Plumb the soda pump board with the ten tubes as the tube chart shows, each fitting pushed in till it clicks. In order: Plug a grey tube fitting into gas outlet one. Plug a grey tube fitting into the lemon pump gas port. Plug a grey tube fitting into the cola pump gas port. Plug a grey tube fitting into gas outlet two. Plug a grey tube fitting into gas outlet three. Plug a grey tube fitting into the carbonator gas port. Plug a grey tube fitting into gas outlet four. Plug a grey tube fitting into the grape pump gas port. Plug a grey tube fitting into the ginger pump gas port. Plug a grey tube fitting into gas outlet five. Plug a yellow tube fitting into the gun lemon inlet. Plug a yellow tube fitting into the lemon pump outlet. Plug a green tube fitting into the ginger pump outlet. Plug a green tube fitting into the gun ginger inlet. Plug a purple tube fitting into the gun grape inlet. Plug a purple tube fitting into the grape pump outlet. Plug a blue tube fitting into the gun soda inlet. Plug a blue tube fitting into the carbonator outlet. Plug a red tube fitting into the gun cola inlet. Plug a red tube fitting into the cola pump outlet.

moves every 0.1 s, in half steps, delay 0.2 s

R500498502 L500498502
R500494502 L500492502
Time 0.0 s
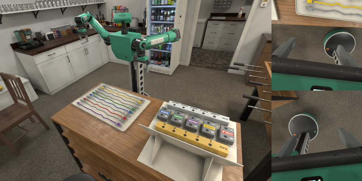C535 R347602651500600500420500560110e346553744 L503631508500600501421500561110e578578562

R500482504e500482498 L500480502e498480500
R500464504e500466498 L500462504e500464500
R502450504e500454498 L502448504e498454500
R502450504e500454498 L502448504e498454500
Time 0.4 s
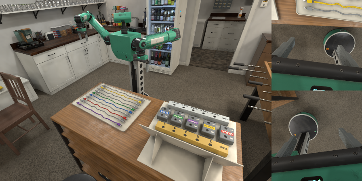C535 R347598651500600501420500560110e346549744 L502627507500600501421500561110e578574562

R500452502e500454498 L500450502e496452500
R500456502e500456498 L500456502e496454498
R500458502e500458498 L500458502e498458498
R500468504e498462498 L500468502e500462498
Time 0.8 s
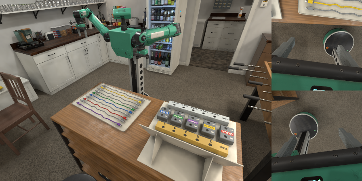C535 R347588651500600500420500560110e347539744 L503617507500600501421500561110e577564563

R502484504e496474498 L502482504e500474498
Le500490498
R500498502
L500498502
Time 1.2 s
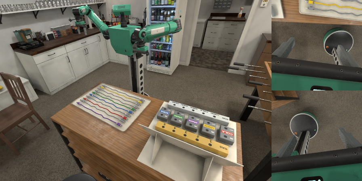C535 R348584651500600501420500560110e346534744 L503613508500600501421500561110e578559562

hold
hold
B502505501
B505514502
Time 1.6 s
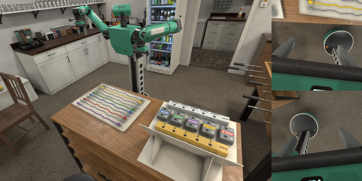C535 R347584651500600501420500560110e346534744 L503613507500600501421500561110e578559562

B509524502
B513534503
B516544505
R506498496 B519552506
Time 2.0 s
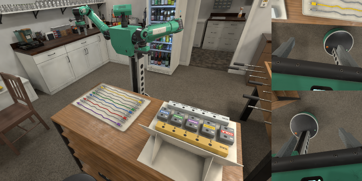C535 R352584643500600500420500560110e351534734 L508613500501600500420500560110e583559555

B521557506
B523561507
B523563507
B524564507
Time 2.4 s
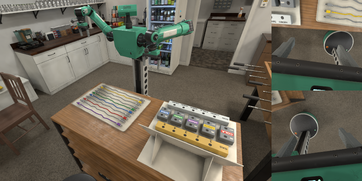C535 R367584619500600500419500558110e363534711 L526613479500600501419500559110e599559536

B523562507
B521559507
B519553506
B517546505
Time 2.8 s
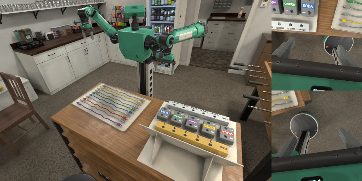C535 R383584592500600501418500557110e378534685 L545613456500600501418500557110e617559515

B514537504
B511528503
B507517502
hold
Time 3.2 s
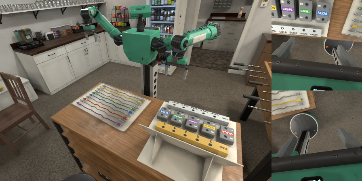C535 R394584576500600501417499556110e387534670 L557613442500600501417500556110e629559502

hold
B500500500
hold
L508506496
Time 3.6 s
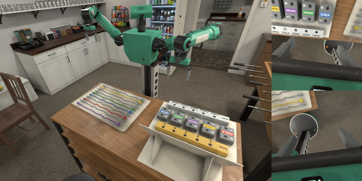C535 R394584576500600500417500556110e388535668 L558612442500600500417500556110e630559500

L512510498502500502500
L514512504502500502500
L516516508504498502500e512518504
L518522510504498504500e512522504
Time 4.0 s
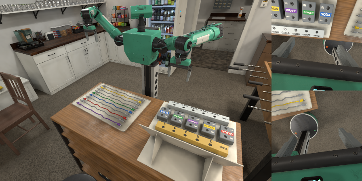C535 R395584575500600501417500556110e388534667 L560615441499600502417498556110e631562500

L520530508506500504500e516530504
L522536508506502504500e516536502
L520544510508502506500
L516550514510502506500
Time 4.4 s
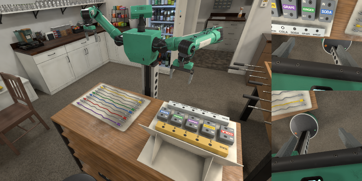C535 R395584575500600500417500556110e388534668 L564621442496600506417494556110e635568501

L510556518510504508500e516562498
L500560520510508508500e512572492
L490564522510510508500e506574488
L480568522512514508500e500574484
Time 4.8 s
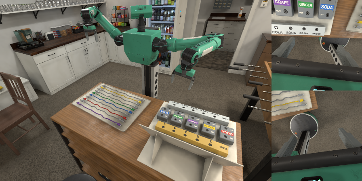C535 R395584575500600501417500556110e388534667 L566633445491599513420485558110e638581501

L468570524512518508500e494582476
L456568528512520508500e486588472
L442566530512522510500e476584466
L430562532510526508500e466576460
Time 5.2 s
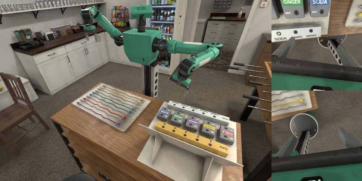C535 R395584575500600501417500556110e388534667 L559648449487596523429475565110e637597497

L420554532508532506500e456570454
L412548536508536506500e444564448
L406542538506538504500e438554446
L404534538502540502500e428544442
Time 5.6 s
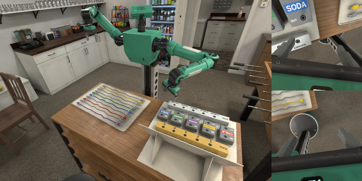C535 R395584575500600501417500556110e388534667 L543660456489594533446466577110e628612488

L404526538500542500500e420532440
L406518538498544500500e414518440
L410512538494544498500e410506442
L418506538492544494500e408494444
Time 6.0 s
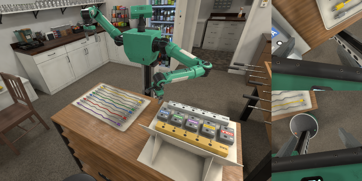C535 R395584575500600501417500556110e388534668 L523667464499593536473465590110e611619475

L426500534490544492500e406484448
L434494528486544490500e406470452
L442492524484542488500e408462458
L452490520484540486500e410454464
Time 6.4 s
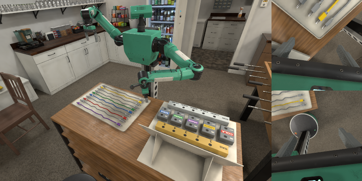C535 R394584575500600501417500556110e388534668 L507667471515595526502473596110e591615465

L460486514482538486500e414446470
L468484508480536484500e422442476
L476482502480532484500e424444484
L480480498480530484500e432442488
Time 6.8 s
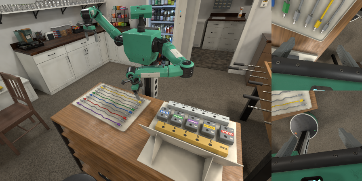C535 R394584575500600501417500556110e388535668 L498665474530595507527485595110e573604459

L486480494482526484500e438442494
L490480492482522484500e442442498
L494480490482520486500e450446502
L496478490484518488500e456452504
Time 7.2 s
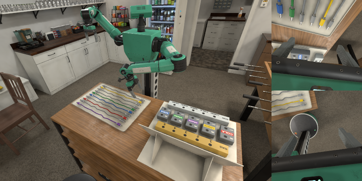C535 R394584575500600501417500556110e388534668 L494662473541590487544493590110e560592457

L500482490486514488500e466462504
L500482490488510490500e472466504
L502486492490508492500e478476504
L502488494492506494500e482480504
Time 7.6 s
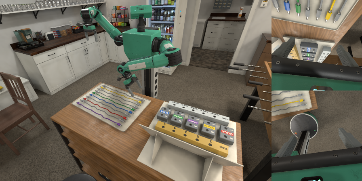C535 R394584575500600500417500556110e388534668 L493658470546584473553498585110e553583458

L502494496e490490502
L502496498e494494502
hold
hold
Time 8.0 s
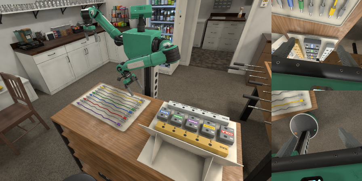C535 R394584575500600500417500556110e388534668 L493656469548582468555500583110e551580459

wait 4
L504498502
hold
hold
L502498502
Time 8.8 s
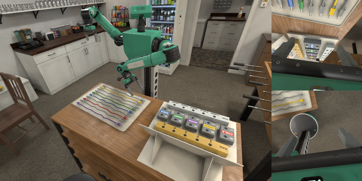C535 R394584575500600500417500556110e388534668 L493656469548582468555500583110e551580459

hold
R504500500498504498500
R508502496492508492500e498504504
R510504494488512488500e498508512
R512504492484516482500e496514518
R516504486480520476500e496520522
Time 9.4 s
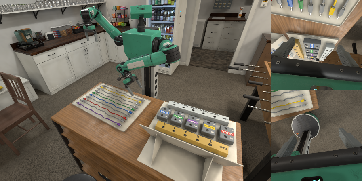C535 R395585574504600497419505559110e388535670 L494656469548582468555500583110e551580459

R518502480476526472500e496526526
R518498476474532466500e494532530
R518492472470536460500e492536534
R516484466468540454500e490544536
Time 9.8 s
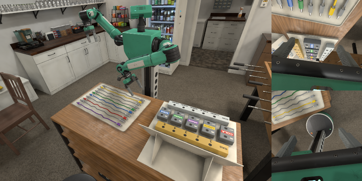C535 R398586571520596480433528569110e387541676 L493656469548582468555500583110e551580459

R514476462468544446500e490550536
R508468458466548438500e488558536
R498458454466552432500e486562534
R486452454468552424500e482568528
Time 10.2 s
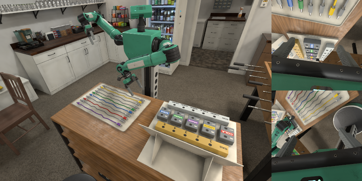C535 R400582563541576450472563573110e385552684 L493656470548582468555500583110e551580459

R474448456472552416500e480572522
R458448456474552410500e476578516
R444454458478552404500e474582510
R432466460482550398500e472582502
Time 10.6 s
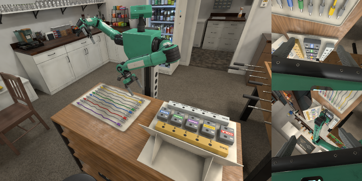C535 R396572553548535419540574555110e382567690 L493656470548582468555500583110e551580459

R422482462486546394500e470582492
R416504460492544390500e468578482
R418530456498540386500e464578470
R428558454504536386500
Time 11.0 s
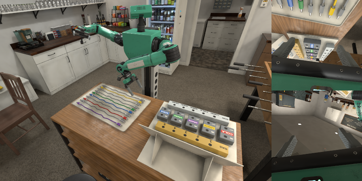C535 R380566544525494403594524523110e376583689 L493656470548582468555500583110e551580459

R442586452512534388500
R462608450520532392500
R486630450526532396500e464548436 Le500502500
R510644456534530404500e462538430
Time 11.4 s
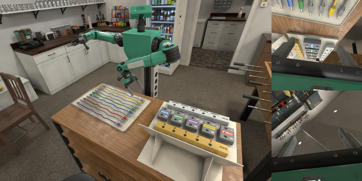C535 R365580534491492401583444497110e368597680 L493656470548582468555500583110e551580459

R534646466540528414500e466530424
R554652480548528420500e468524420
R566648498552528430500e472510418
R574638516556528444500e474498418
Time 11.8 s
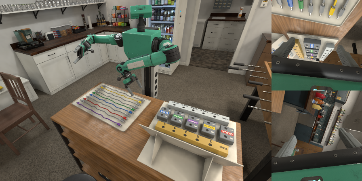C535 R368611525477529407524409466110e361604665 L493656469548582468555500583110e551580459

R576626536560528454500e478492418
R574610552562528464500e480488422
R564592566562526476500e484478424
R554574578560526486500e488474428
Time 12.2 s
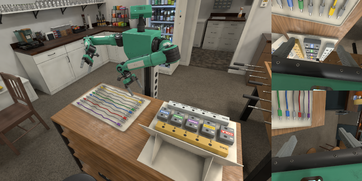C535 R382640529481572433479430432110e356602650 L493656469548582468555500583110e551580459

R542556584558524494500e490472434
R532540584554522500500e494470440 Le498498500
R522526582550520506500e496470446
R514514578546518510500e498472450
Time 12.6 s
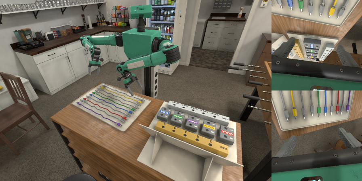C535 R393655545480594473459467415110e354596638 L493656469548582468555500583110e551580459

R506502570540516512500e500472458
R502494562534514514500e500470464
R500492552528510514500e500476470
R500490540522508512500e500482476
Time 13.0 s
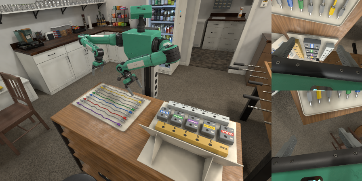C535 R395658561472596506449491414110e354590629 L494656469548582468555500583110e551580459

R498492530516506508500e504486480
R498494520510504506500
R500494510506502502500
hold
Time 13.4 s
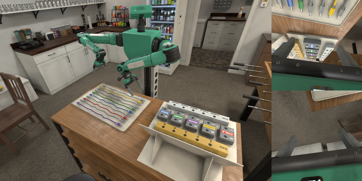C535 R394657569466591522445499417110e354587626 L494656469548582468555500583110e551580459

R502498500500500500500
hold
hold
hold
hold
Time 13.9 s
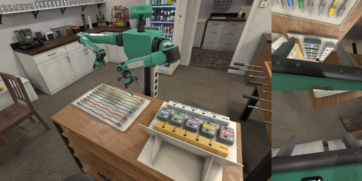C535 R394656570465591524444500417110e354587626 L494656469548582468555500583110e551580459

R504498502
hold
R504498502
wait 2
R504508484504500506489 L504510502496502496489e486502500
R504520462508500512472 L504520504494502492472e470498502
R504532440512500518500e519482378 L504534502494500488500e458506502
